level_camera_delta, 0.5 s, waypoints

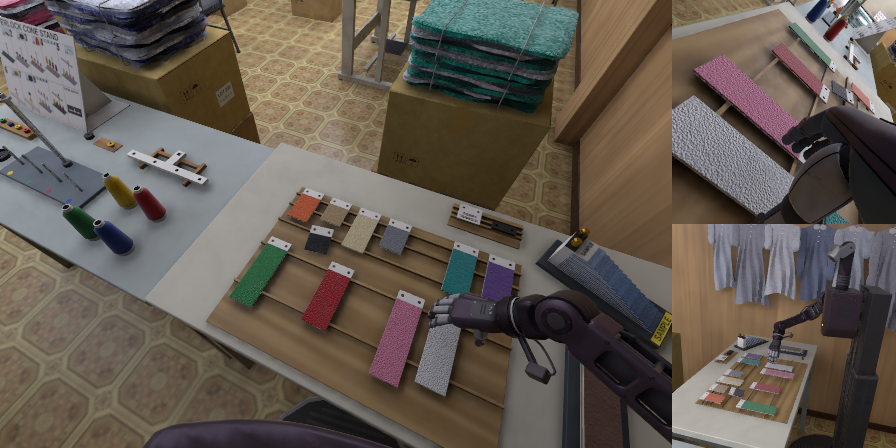R 228 599 175, 0 100 -1, -90 0 43, 77, tips 13 -5 105, 18 84 105, 4 84 105, -11 85 102, -24 84 88. Base. Head 15 54. Camera 1438, 0 81 58, 100 0 0

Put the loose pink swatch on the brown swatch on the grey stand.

R411523530501501500501t500500500i500500500m500501500r500500500l500500500 B500500500
